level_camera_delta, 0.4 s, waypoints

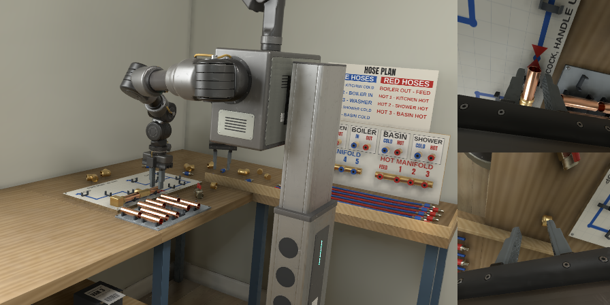R 3 450 1871, 0 100 0, -100 0 -1, 42. L -238 510 1752, 0 100 0, 85 0 -52, 30. Base. Camera 542, 1 20 98, 100 -7 0

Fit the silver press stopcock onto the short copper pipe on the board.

R474509467500489499500 L503467459500478500496 B500500500
